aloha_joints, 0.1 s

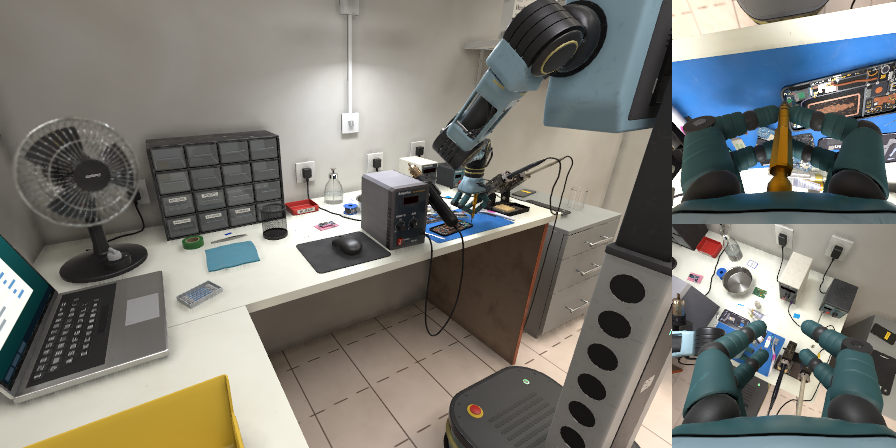R joints 74 80 -59 134 79 -68 121, 470 -222 1168, 58 27 -77, 42 -91 0, 35, tips 19 -26 131, 19 26 131, -19 26 131, -19 -26 131. L joints 39 0 -71 67 -142 84 143, 410 -44 788, -1 0 -100, 14 99 0, 4, tips 19 10 109, 19 -10 109, -19 -6 107, -19 6 107. Torso joints 784. Base. Camera -353 844 1214, 82 -41 -39, -46 -89 -2
[0.686, 0.006, -1.239, 1.173, -2.486, 1.459, 2.496, 0.04, 0.019, 0.010, 0.109, 0.019, -0.010, 0.109, -0.019, -0.006, 0.107, -0.019, 0.006, 0.107, 1.286, 1.397, -1.024, 2.333, 1.380, -1.185, 2.105, 0.31, 0.019, -0.026, 0.131, 0.019, 0.026, 0.131, -0.019, 0.026, 0.131, -0.019, -0.026, 0.131, 0.784, 0.000, 0.000, 0.000]

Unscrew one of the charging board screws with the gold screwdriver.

[0.685, 0.006, -1.241, 1.172, -2.489, 1.456, 2.497, 0.00, 0.019, 0.006, 0.105, 0.019, -0.002, 0.103, -0.019, -0.001, 0.104, -0.019, 0.001, 0.104, 1.285, 1.398, -1.024, 2.333, 1.381, -1.184, 2.105, 0.31, 0.019, -0.025, 0.131, 0.019, 0.026, 0.131, -0.019, 0.026, 0.131, -0.019, -0.027, 0.131, 0.784, 0.000, 0.000, 0.000]
